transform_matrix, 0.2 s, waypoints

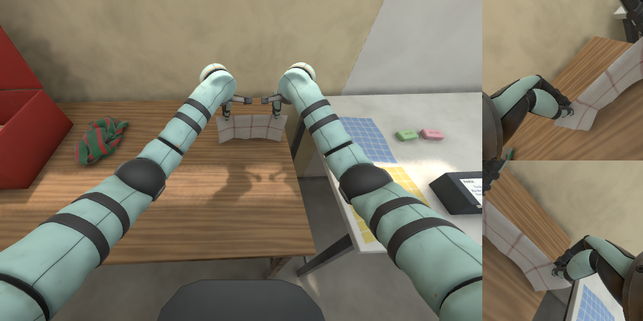R 682 -122 932, 0 0 -100, 100 5 0, 0, tips 12 29 105, 18 40 105, 3 40 106. L 674 49 932, 0 0 -100, -100 -5 0, 0, tips 12 -29 106, 18 -39 105, 4 -40 106. Base. Head 0 46. Camera 133 0 1374, 61 0 -79, 0 -100 0
right matrix: -0.052 0.999 0.003 0.682 0.999 0.052 0.001 -0.122 0.001 0.003 -1.000 0.932; gripper: 0.000; thumb: 0.012 0.029 0.105; index: 0.018 0.040 0.105; middle: 0.003 0.040 0.106
left matrix: 0.054 -0.999 -0.003 0.674 -0.999 -0.054 0.000 0.049 0.000 0.003 -1.000 0.932; gripper: 0.000; thumb: 0.012 -0.029 0.106; index: 0.018 -0.039 0.105; middle: 0.004 -0.040 0.106
base: 0.000 0.000 0.000
head: 0.000 0.799

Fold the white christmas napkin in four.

right matrix: -0.053 0.999 0.002 0.683 0.999 0.053 0.000 -0.122 0.000 0.002 -1.000 0.940; thumb: 0.016 0.059 0.091; index: 0.015 0.023 0.096; middle: 0.005 0.029 0.100
left matrix: 0.054 -0.999 -0.004 0.673 -0.999 -0.054 0.002 0.050 -0.003 0.004 -1.000 0.940; thumb: 0.016 -0.062 0.091; index: 0.015 -0.021 0.095; middle: 0.004 -0.029 0.100
